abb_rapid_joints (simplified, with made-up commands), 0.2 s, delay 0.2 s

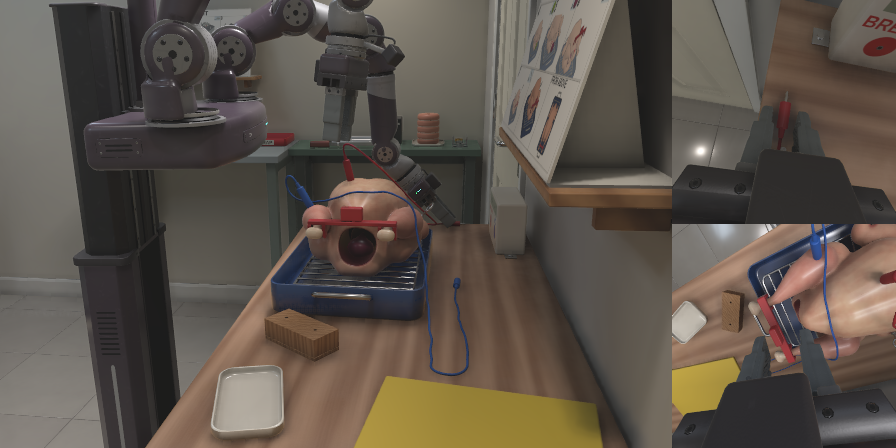R joints -4 16 -6 138 -5 39 -150, 309 -184 1141, -13 -7 -99, 35 93 -11, 34. L joints 15 62 34 80 -22 -38 3, 552 266 868, 67 -6 -74, -9 -100 0, 24. Torso joints 850. Base. Camera 362 -1220 1283, -5 96 -27, 100 5 -2
T_ROB_R: MoveAbsJ [-4.1,16.3,-5.6,138.0,-5.4,39.2,-150.4], v10, fine, tool0;
T_ROB_R: g_MoveTo 33.5;
T_ROB_L: MoveAbsJ [14.8,61.6,33.6,79.5,-22.1,-37.6,2.7], v10, fine, tool0;
T_ROB_L: g_MoveTo 24.4;
Set_torso [850.4];
Set_base [0.0,0.0,0.0];

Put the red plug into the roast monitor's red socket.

T_ROB_R: MoveAbsJ [-4.2,16.5,-5.7,137.7,-5.3,39.5,-150.3], v10, fine, tool0;
T_ROB_L: MoveAbsJ [14.8,62.1,33.5,79.1,-22.2,-37.5,2.9], v10, fine, tool0;
T_ROB_L: g_MoveTo 0.4;
Set_base [0.1,0.0,0.0];
